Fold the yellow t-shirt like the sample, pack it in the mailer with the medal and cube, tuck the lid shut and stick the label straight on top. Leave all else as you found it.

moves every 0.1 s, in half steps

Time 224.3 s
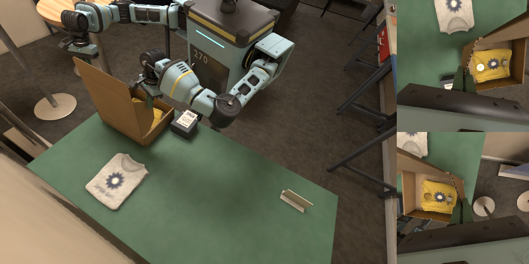C554 R388653434497598480401500517003e414616517 L463654391484598487437500577003e535617358

R514504496499532502500 L491498511499466497500e478488517
R514504496500534500500 L488498512499466497500e478482517
R513504494500536500500 L487498511499464497500e478472517
R513504494500536500500 L488498509499462497500e477478519
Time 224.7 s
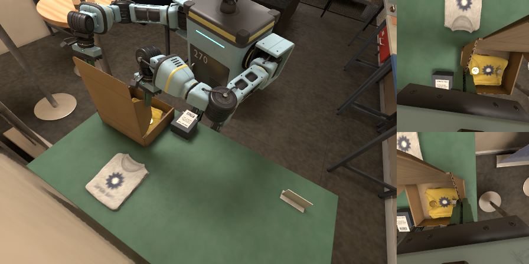C554 R391653433492598481409500540003e414616517 L460654393488598484420500560003e531614361

R513504494500536500500 L487498506498464499500
R511504493500534500500 L487498506498466499500
R511504490500534500500 L486498504498466499500e482482519
R509504489500534500500 L486498504498466499500e482472519
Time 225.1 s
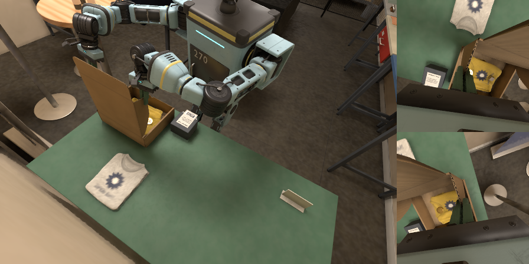C554 R394653432488598483421501562003e414616515 L457654395492598482408500538004e526611365

R508504491500530500500 L487498502498468499500e483480518
R507504492499528502504 L487498502498470499500e483490518
R505504491499528502500 L488498500498472499500e484496519
R503504490500526500500 L491498499498474499500e487496518
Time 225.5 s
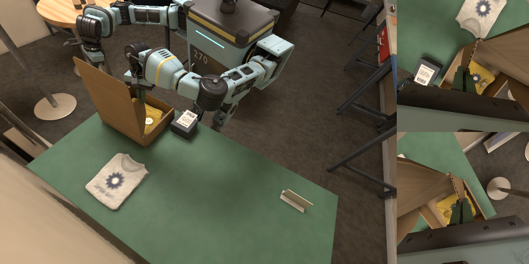C554 R396653430484598486436501576003e414616512 L454654396496598481402500519004e523609369

R502504492500522500500 L492498498498478499500
L497500498498486499500
hold
L501498498
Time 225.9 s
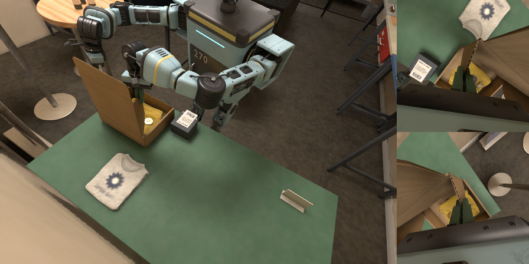C554 R397653429483598487442501582003e414616510 L453654396498598481400499509004e522609371

hold
R500500500500500500500
hold
hold
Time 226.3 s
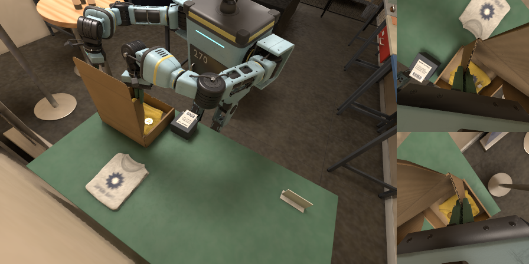C554 R397653428484598487442501581003e414616510 L453654396498598480400500509003e522609371

hold
R500500500500500500500
hold
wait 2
R499500502500502500540 L501498498498498499540
